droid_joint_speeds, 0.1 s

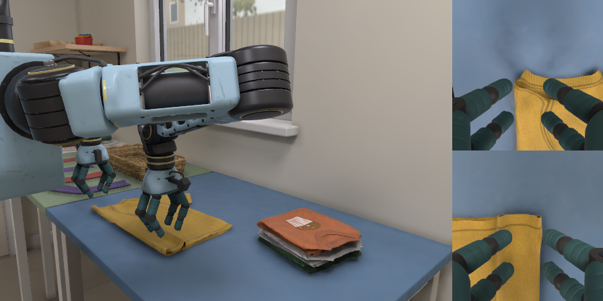R joints 102 47 -116 138 -99 73 91, 310 -130 65, 3 0 -100, -100 1 -3, 28, tips 18 -22 131, 19 22 131, -19 22 131, -19 -22 131. L joints 97 71 -112 142 -103 78 70, 313 215 64, 2 -1 -100, 100 -1 2, 28, tips 19 22 131, 19 -22 131, -19 -22 131, -19 22 131. Torso joints 640. Base. Camera -124 -758 392, 69 69 -21, 71 -70 1

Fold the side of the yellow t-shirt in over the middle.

[0.09, 0.05, 0.14, -0.05, 0.27, 0.10, -0.16, 0.74, 0.000, 0.000, 0.000, 0.000, 0.000, 0.000, 0.000, 0.000, 0.000, 0.000, 0.000, 0.000, 0.11, -0.08, 0.16, -0.08, 0.31, 0.19, -0.10, 0.73, 0.000, 0.000, 0.000, 0.000, 0.000, 0.000, 0.000, 0.000, 0.000, 0.000, 0.000, 0.000, 0.000, 0.000, 0.000, 0.00]
